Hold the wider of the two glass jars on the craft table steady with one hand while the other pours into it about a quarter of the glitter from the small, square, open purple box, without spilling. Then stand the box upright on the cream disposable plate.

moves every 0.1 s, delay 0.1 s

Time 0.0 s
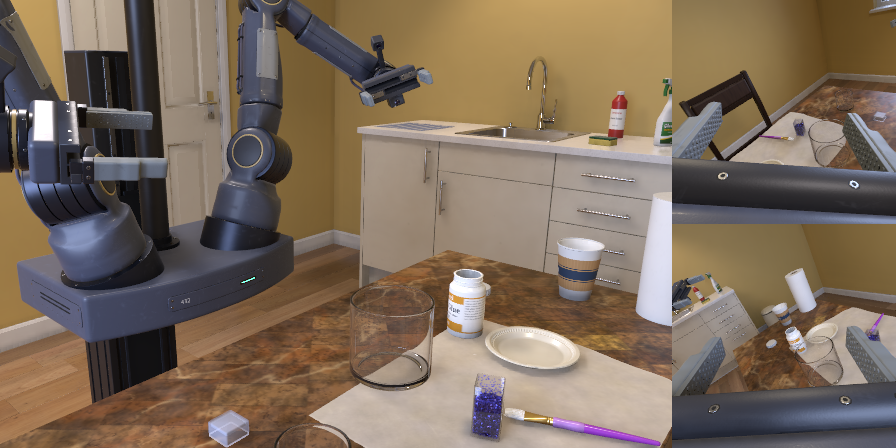C515 R451524417591507542537534413110e378470450 L534513538509507401407536494110e463469581

hold
R502501500 L500501498
R506504500499501501497 L500504494501501500494
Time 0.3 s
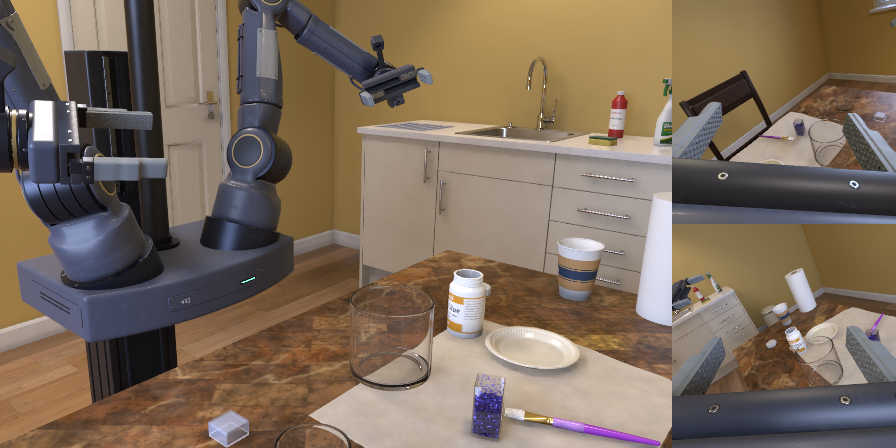C515 R451524417591507542537534413110e378470450 L534513538509507401407536494110e463469581

R514510501498503503500 L501509487503501501500
R522516501498505504494 L501515480505502502493
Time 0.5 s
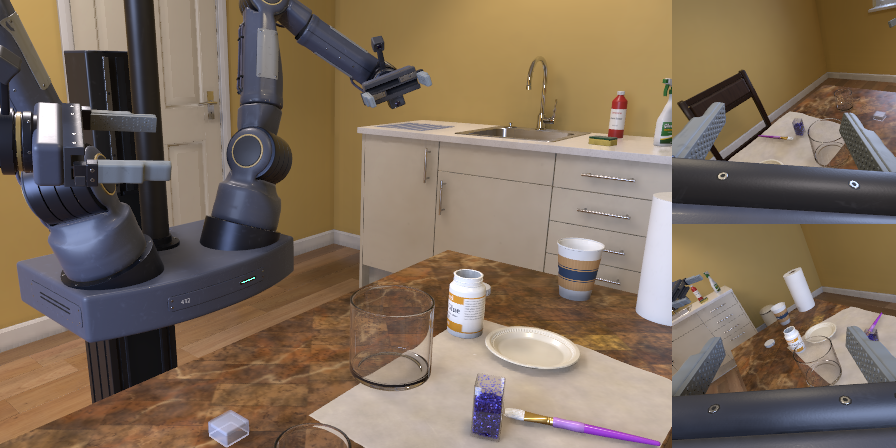C515 R453525417591508541536533413107e378470449 L534514537509508401407536495104e463469581

R532522500497507506500 L502521471507503503500
R540527499496508508496 L503527463509503503493
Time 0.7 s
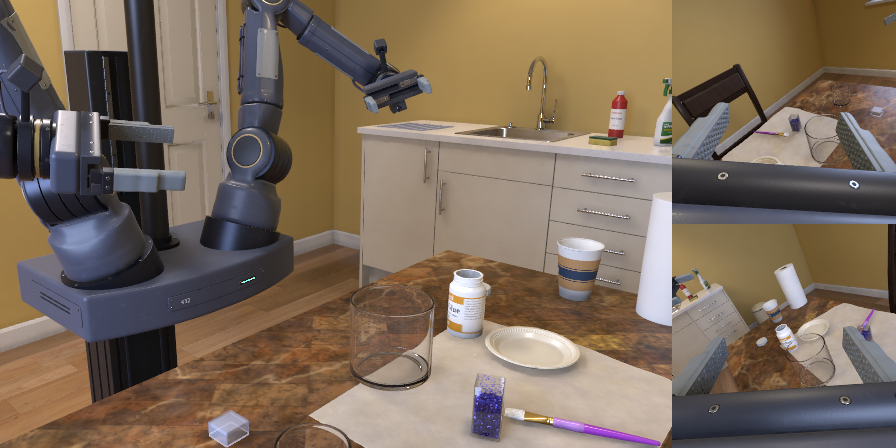C515 R457528417592511538533533412104e379470449 L534517533508511401406535497097e464469581

R545531500495509509500 L503531458511503503500
R548534500494510509496 L503533455511504504492
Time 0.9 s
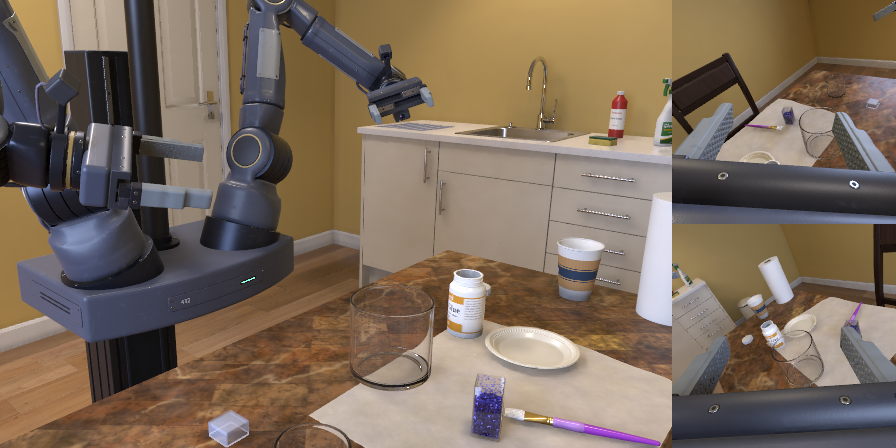C515 R467535417593518532525532409100e380471447 L535524524504519402405532502090e467469580

R549535500494511509500 L503534454511504504500
R549535499494511510497 L504534453511504504493
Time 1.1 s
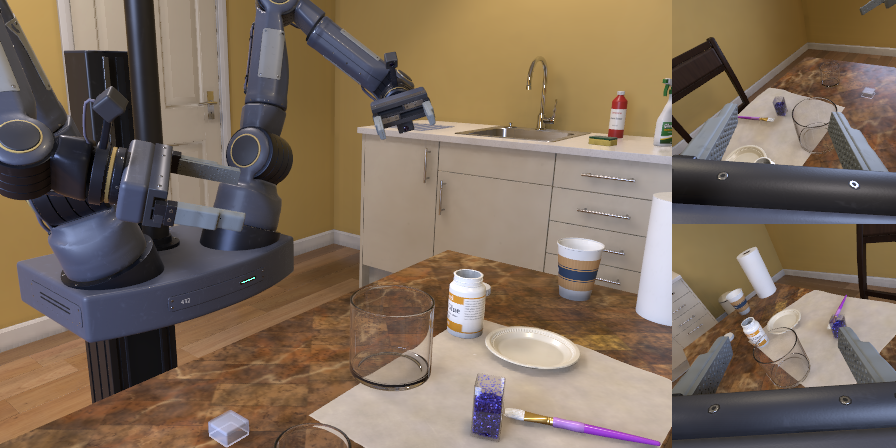C515 R474540417594523526519531407096e381472443 L535529517502525403405530506082e471468579

R548534499495511510500 L503533454512504503500
R548533499495510509496 L503533455512504503493
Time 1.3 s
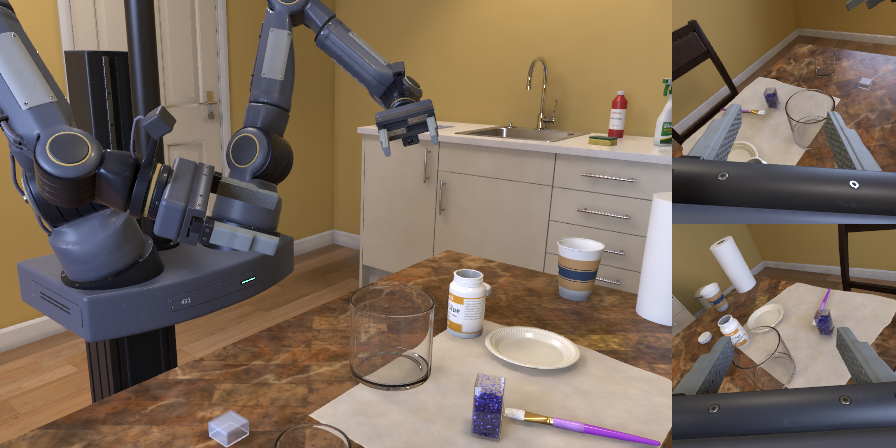C515 R487549416593532516507527404093e385474438 L536538505497534406404526513075e477469577

R548534499494510509500 L503533455511504504500
R547534499494511509496 L504533455511503504492
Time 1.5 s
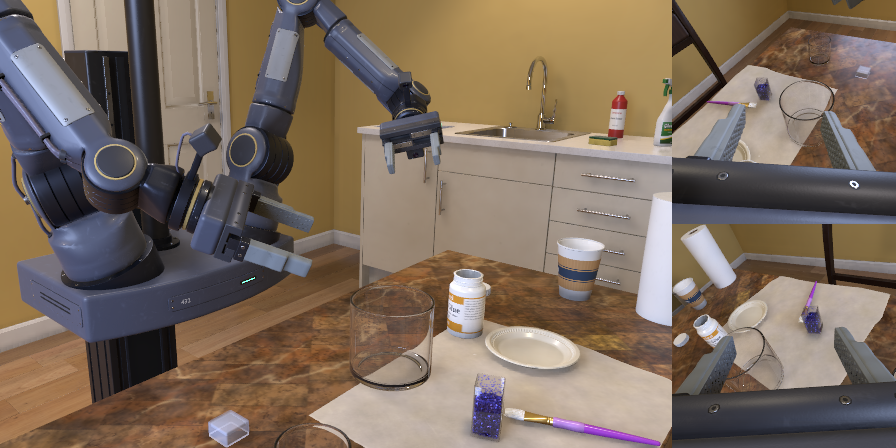C515 R497556416592538509499524403089e391477432 L536545495493542409404523518068e484469573

R547534501495511510500 L504533455511503504500
R547534501495510510496 L504532455511504503493
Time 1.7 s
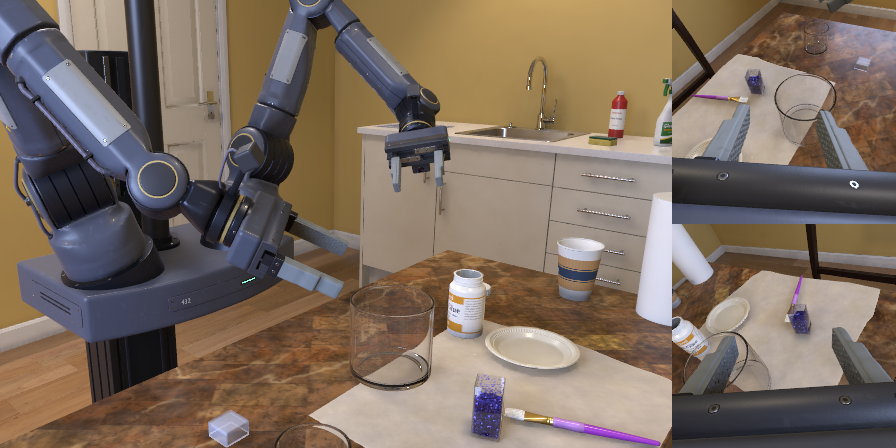C515 R507563415590544501491520403085e398480426 L537552486490548413404519522060e491470567

R547534500494510510500 L504532455511504504500
R547534499494511510497e580504538 L503533455512504504493
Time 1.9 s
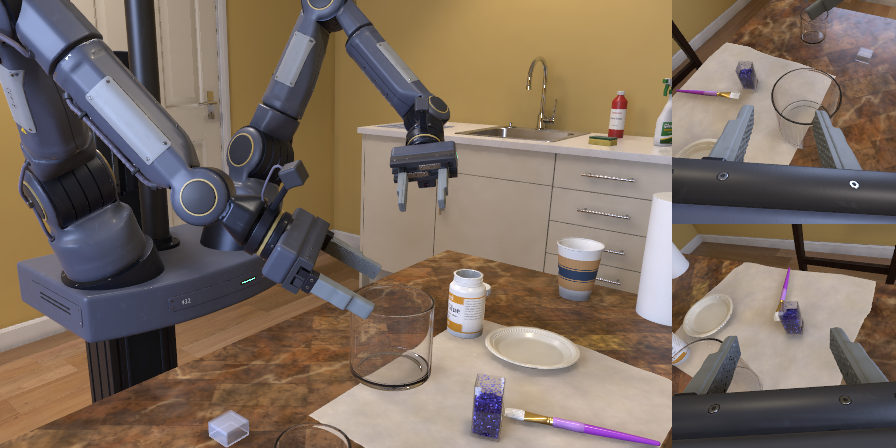C515 R517570415586551494483517403081e410482425 L538558476486555418405515526053e498472560

R546532499494511509500e581507552 L503532455511504503500
R545530498494510509500e577514560 L503530457510503503496
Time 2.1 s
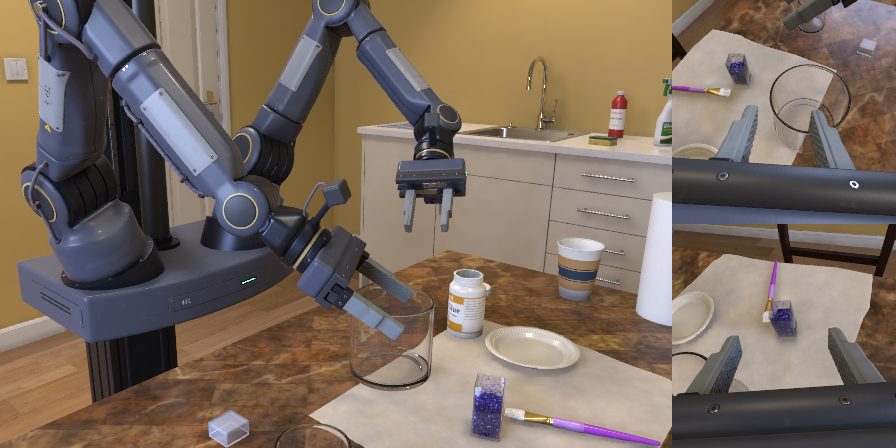C515 R526578415581557486475512404078e426483431 L538565467481561423405509530046e504475552

R540525498494509507500e565519558 L503526463509502503500
R534520499495508506497e551522550 L502522470508502502500
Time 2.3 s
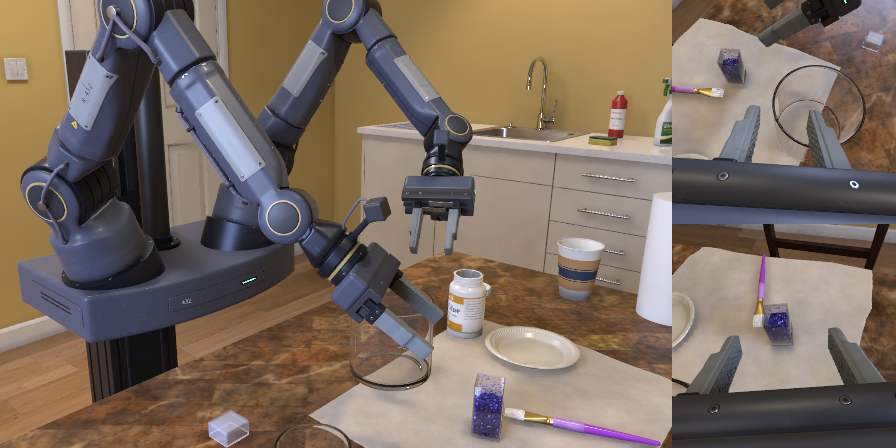C515 R536584414576561479468507405078e442486442 L539572458478566428406505533042e509478542

R524514499496506504500 L501515479506502501500
R516509499497504503500 L499510485504501501500
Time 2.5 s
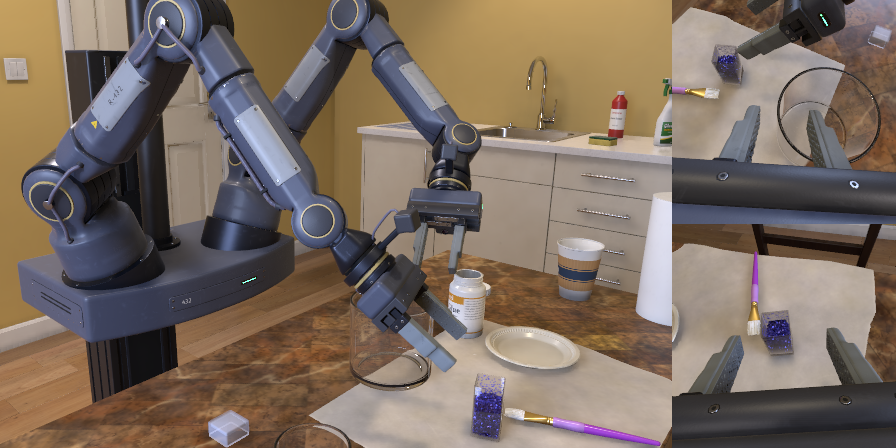C515 R541588414573563475465504407075e453490452 L539575454476569431406502534042e511481534

R508504499498503501500 L499505492
L499501497500500500497
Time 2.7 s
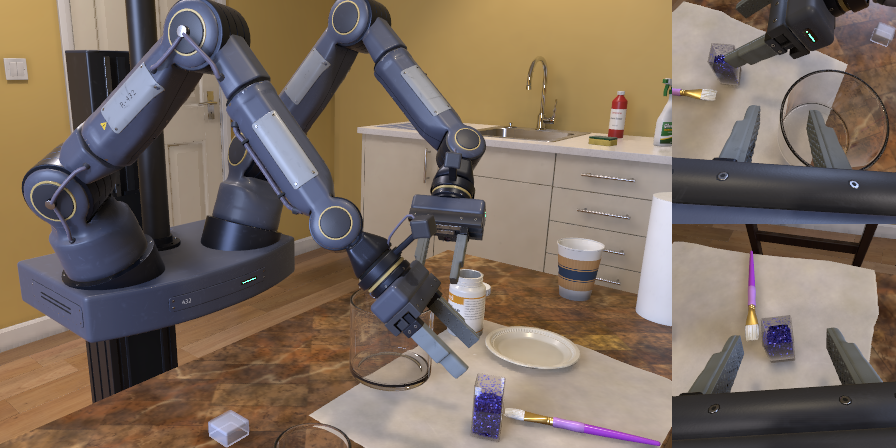C515 R545590414571565471461500408075e458493456 L539578450475571434406500535042e512483530

L499499500500500500497
L499499500
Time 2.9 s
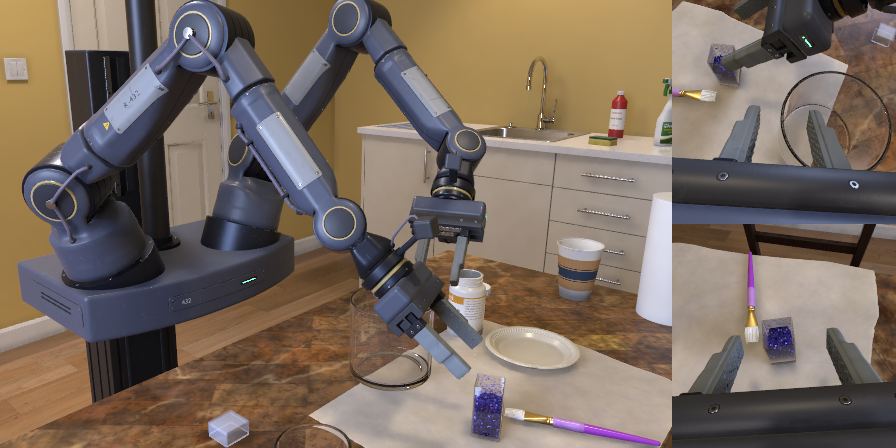C515 R545591414570564470461500408075e459494458 L539578449475571434406500535042e512484529

hold
hold
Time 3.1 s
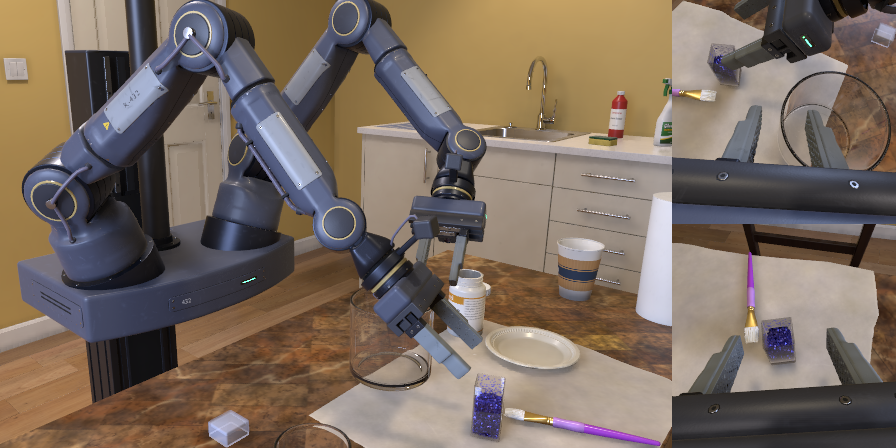C515 R545590414571564470461500408075e459494458 L539578449475571434406500535039e512484529

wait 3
R498499500
L498498501
hold
R499499500
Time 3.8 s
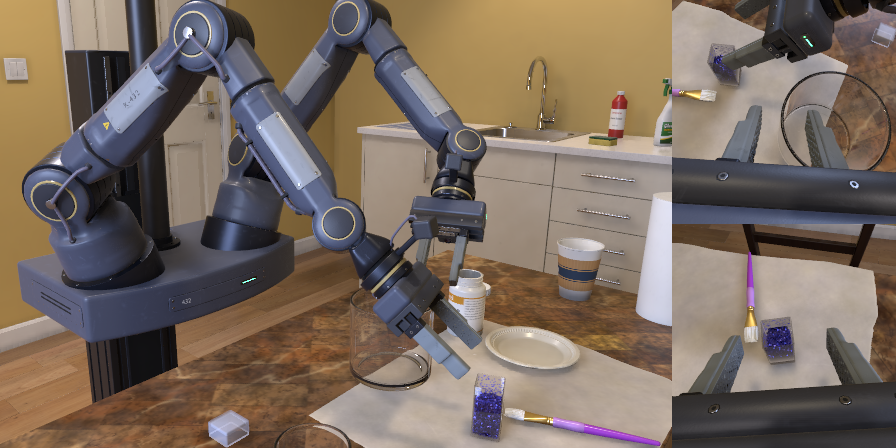C515 R545590414571564470461500408075e459494458 L539578449475571434406500535039e512484529

hold
hold
R499501500 L499501499
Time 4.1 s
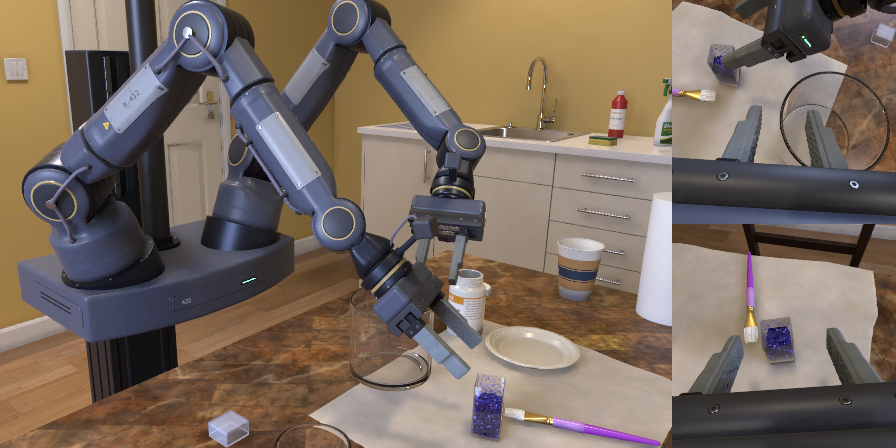C515 R545590414571564470461500408075e459494458 L539578450475571434406500535039e512483529

R500504500500499500497e503505498 L499503498500501500497
R502509499500498500500e507509498 L498506497
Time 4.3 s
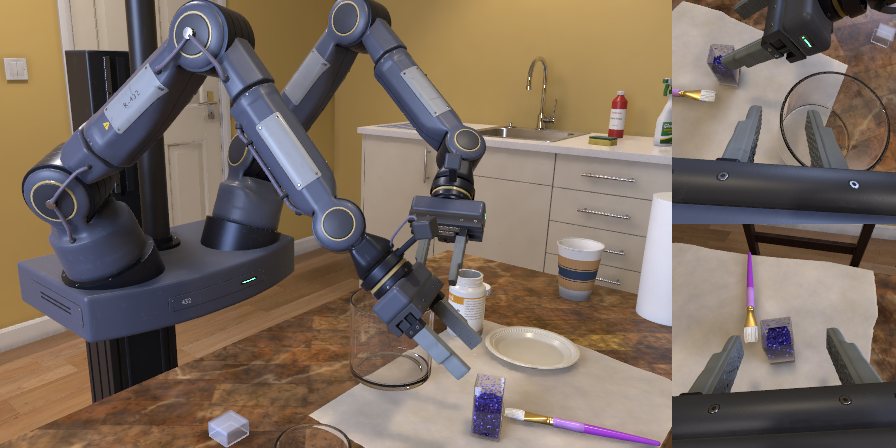C515 R545591414571564470461500408075e459494458 L539578449475571434406500535039e512484529

R505514498500497500500e510513497 L497509496
R507520497e514519498 L496512494499500499497
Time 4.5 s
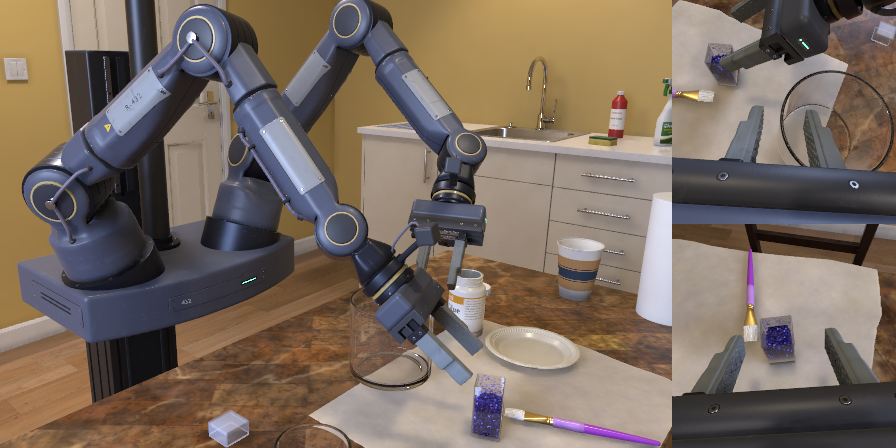C515 R546592414571564471462500408072e460495458 L539579449474571434407500536036e513485528

R509525497500498500495e516524498 L496515493500500499494
R511526497500497500500e516526496 L497517493500500500500
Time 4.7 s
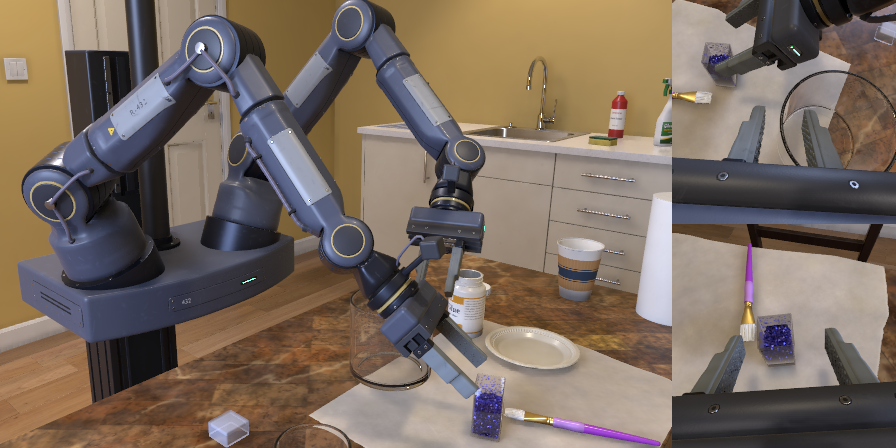C515 R548598413571564472464500407067e463499458 L538583447475571434407500536030e514486527

R512525497e515526493 L497516492500500500497
R510521497 L497515493
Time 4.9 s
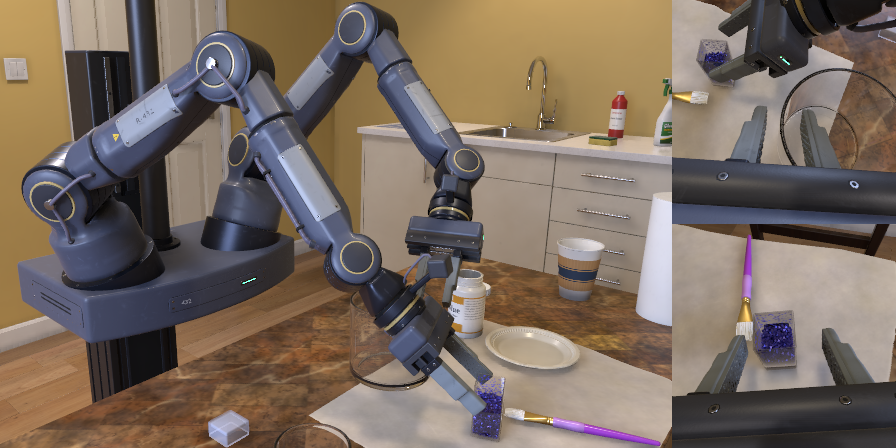C515 R550602412572564473465500406067e466504457 L538585446474571434407500536030e515488525

R508516498 L496511495
R505510498 L497508497
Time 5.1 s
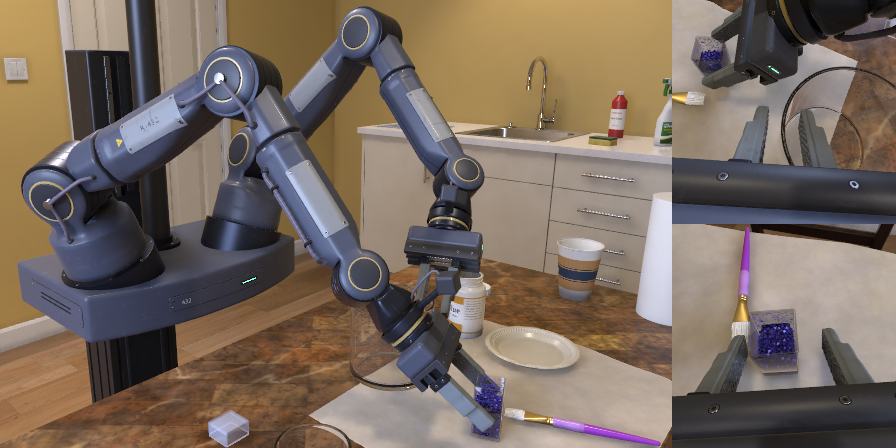C515 R553608411572565474466500406067e468509456 L537589444474571434407500536027e516490523

R503506499500500500497 L498505498
R501502499500500500497
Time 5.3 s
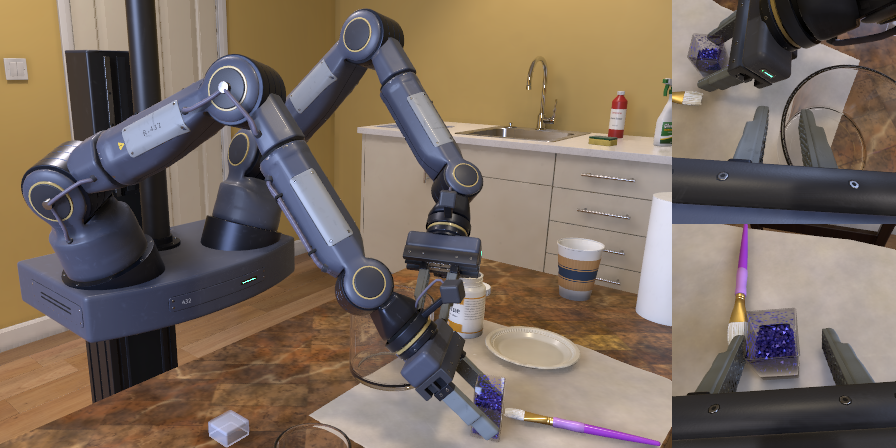C515 R554610411572564474466500406067e470512455 L537591444475571434407500536027e517491523

L499500500
hold
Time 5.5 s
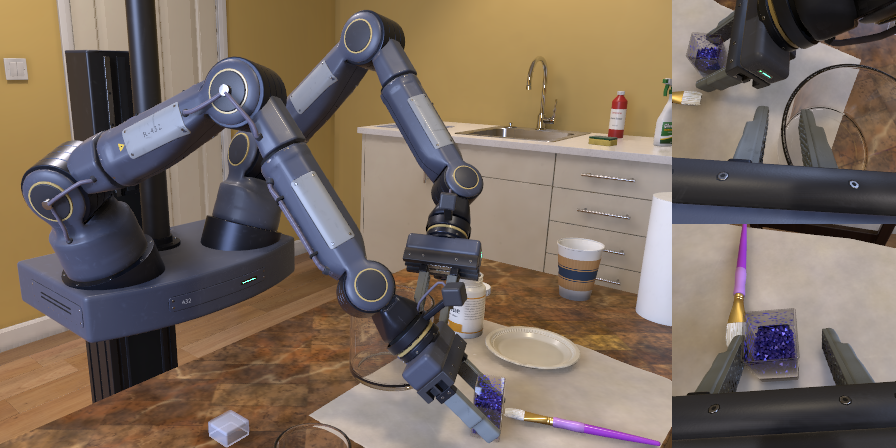C515 R554610411572565474466500406067e470512455 L537592443474571434407500536027e518491522

R499499501500500500469 L498499500500500500480
hold
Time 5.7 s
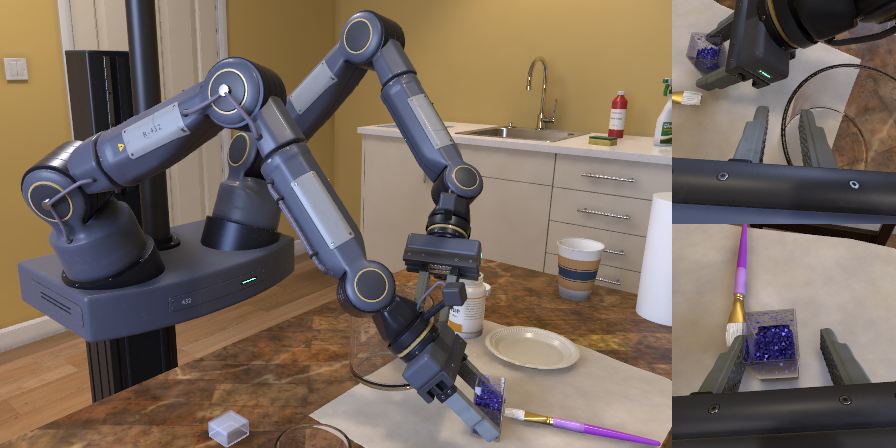C515 R554610411572565474466500406057e470512455 L537592443475571434407500536027e518491522

L499499500
hold
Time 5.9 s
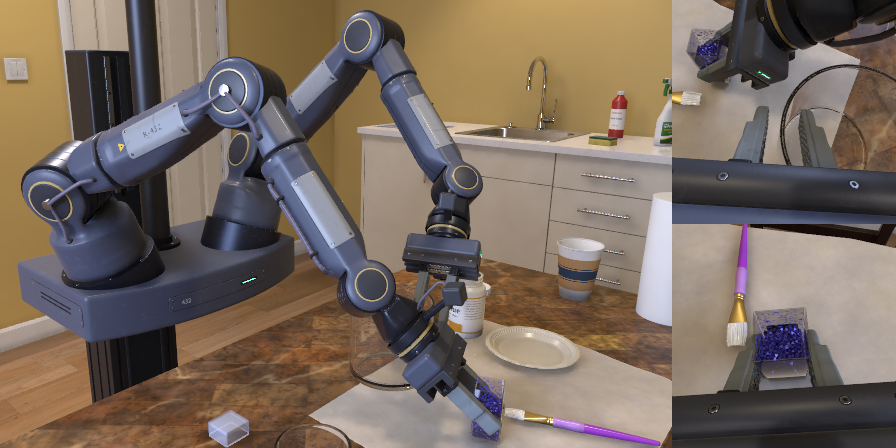C515 R554610411572565474466500406036e470512455 L537592443474571434407500536027e518491522

hold
hold
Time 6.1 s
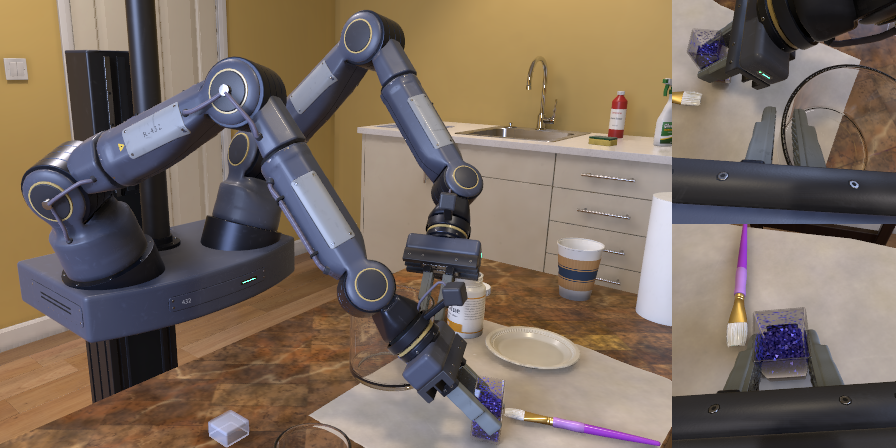C515 R554610411572565474466500406036e470512455 L537592443474571434407500536007e518491522

hold
hold
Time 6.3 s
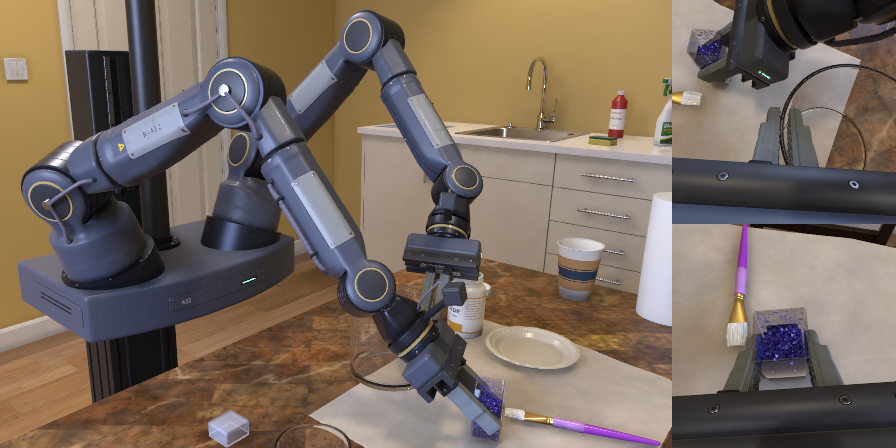C515 R554610411572565474466500406036e470512455 L537591443474571434407500536006e518491522

R498494500 L499499501500500500497
R497488501499499500500
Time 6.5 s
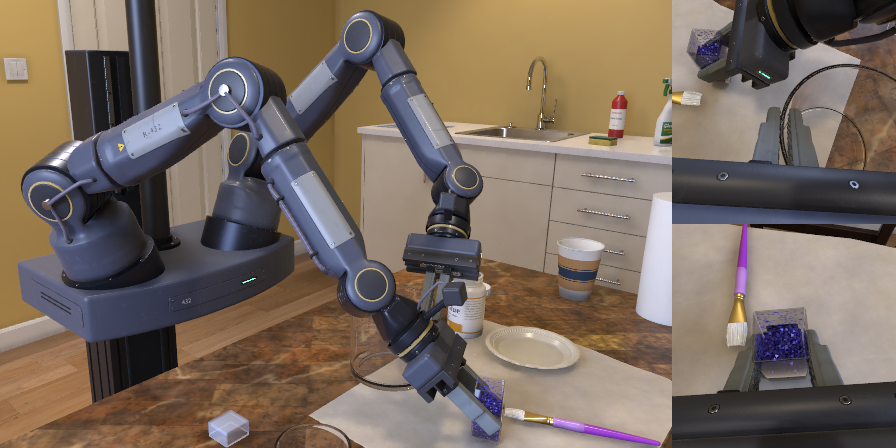C515 R554610411572565474466500406036e470512455 L537591443474571434407500536007e518491522

R495479503498498502500
R491472505497497505500
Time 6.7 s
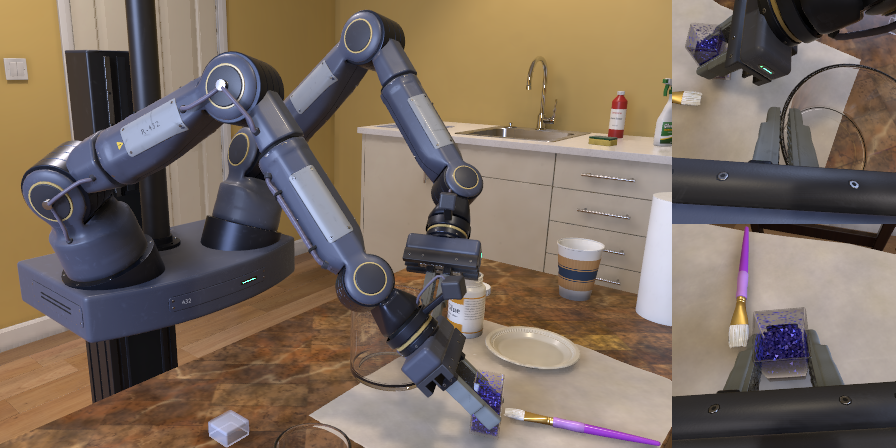C515 R554608411572565474466499406036e469511455 L537591443474571434407500536006e518491522

R486463507496496508500
R482456509494494510500
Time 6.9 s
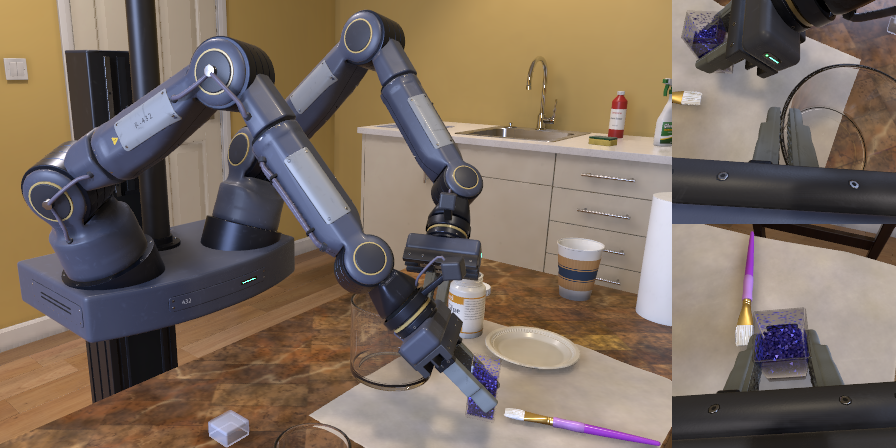C515 R552601412569567474469496405036e466506454 L537591443475571434407500536006e518491522

R479453511492492512500
R477454512491491513500
